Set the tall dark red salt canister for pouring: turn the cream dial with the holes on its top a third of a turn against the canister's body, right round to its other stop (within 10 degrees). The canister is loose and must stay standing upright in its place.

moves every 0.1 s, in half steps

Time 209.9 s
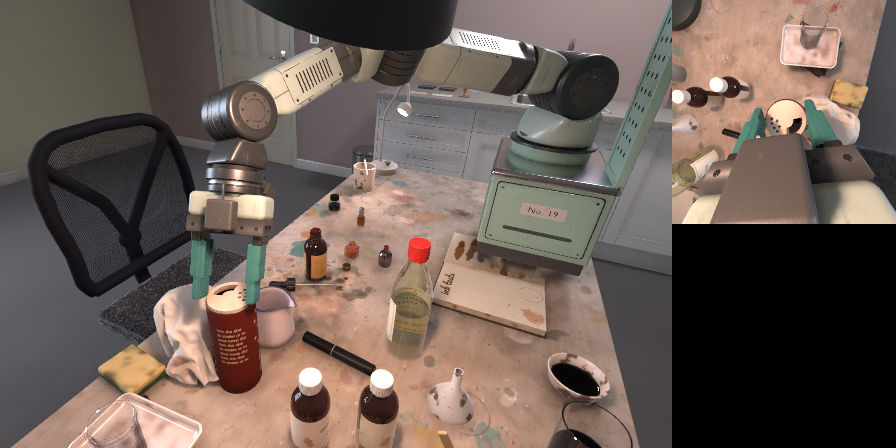C529 R468579341495589454401500510057e526510424

R504506501500472500500
R503506500500484500500
R503506500500492500500
hold
hold
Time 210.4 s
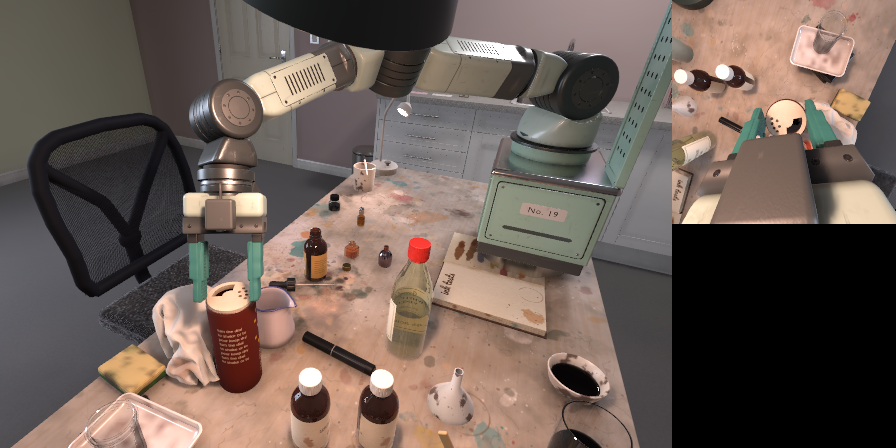C529 R469579341503588454400500492057e526514422

hold
hold
hold
hold
hold
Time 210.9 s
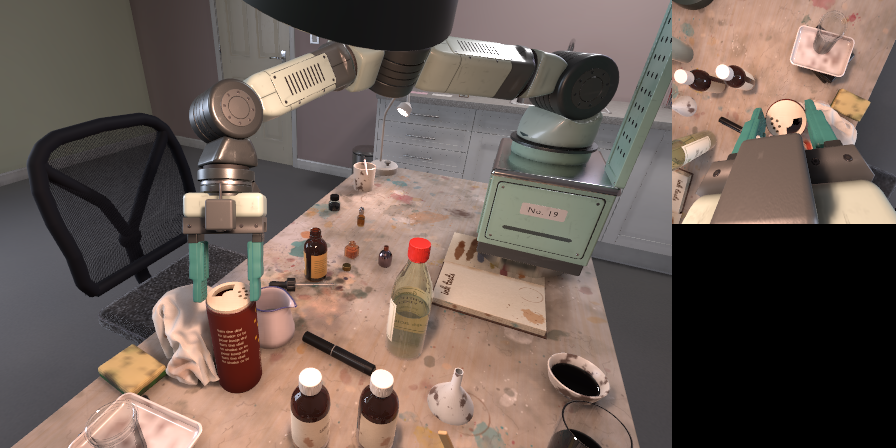C529 R469579341503588454400500492057e526514422

R500504500
R500502500501500499514
hold
hold
hold
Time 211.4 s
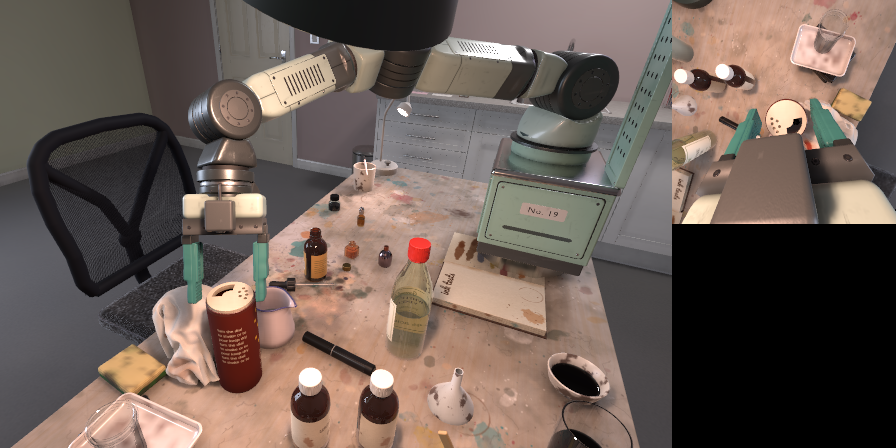C529 R469580341504589454400500492071e526514422

R500496500
R500486500
R501472501500500500511
R506446506e500470517
R513428510500500500509e503454528
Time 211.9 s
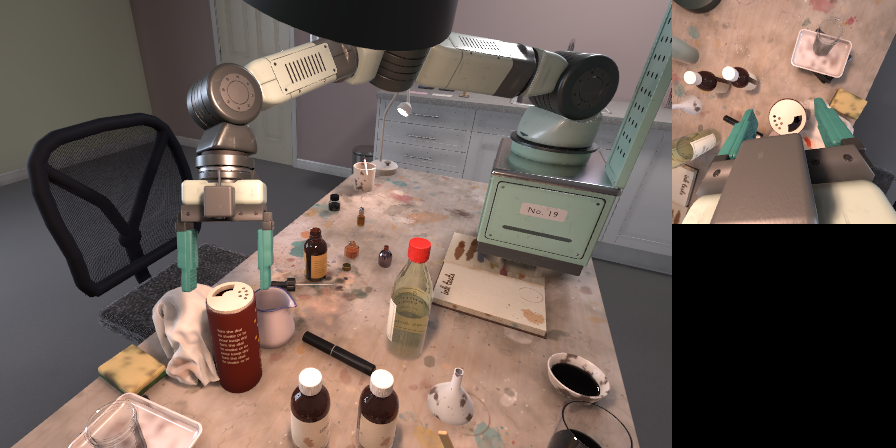C529 R470573341504589454400500492082e527510423

R523420517e505440538
R531426519e508438544
R527448518e507454535
R519468513e505472524
R510488507
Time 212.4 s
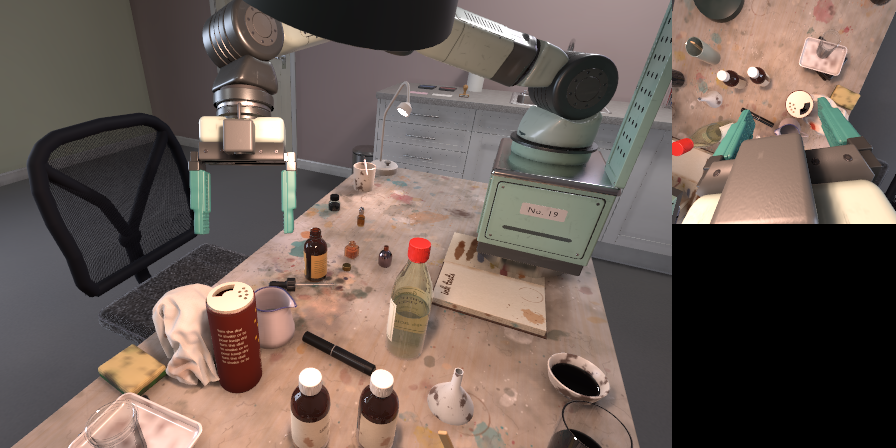C529 R476557345503589454400500492091e528497433

hold
R500500500
hold
hold
hold
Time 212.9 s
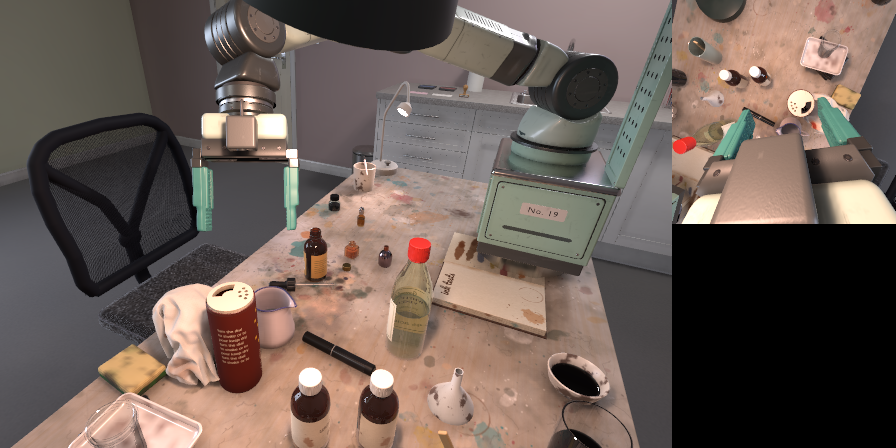C529 R476557346504589454400500492091e528497433

hold
hold
hold
hold
hold
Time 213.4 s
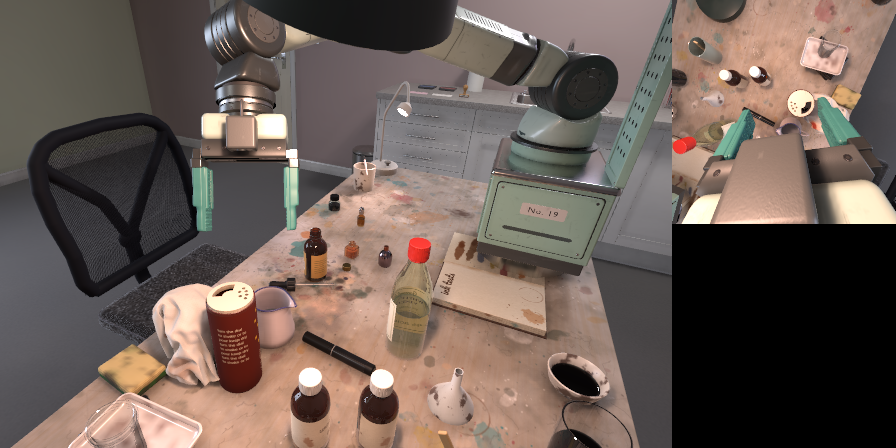C529 R476557346504589454400500492091e528497433

done
